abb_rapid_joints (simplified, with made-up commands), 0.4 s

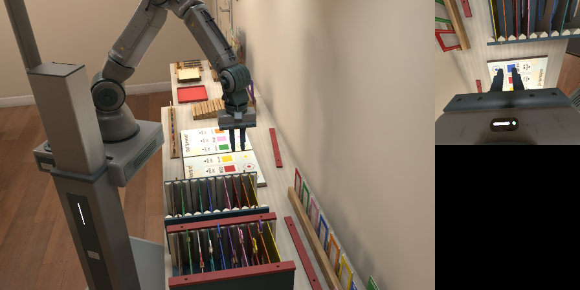R joints 58 33 -46 111 32 48 32, 29 -465 192, 0 -1 -100, -45 89 0, 18. Torso joints 589. Base. Camera -982 -807 847, 79 32 -52, 34 -94 -5
MoveAbsJ [58.0,33.3,-46.0,111.4,31.7,48.2,32.1], v10, fine, tool0;
g_MoveTo 18.1;
Set_torso [588.7];
Set_base [0.0,0.0,0.0];

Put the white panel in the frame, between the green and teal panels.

MoveAbsJ [43.7,30.7,-46.7,115.7,30.7,46.2,44.8], v300, fine, tool0;
